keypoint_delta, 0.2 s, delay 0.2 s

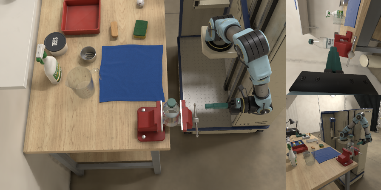R 193 1482 567, -100 0 -1, 0 100 1, 0. Camera 1612, -6 92 39, 100 6 0

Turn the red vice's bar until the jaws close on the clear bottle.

R495516500500499502500499501
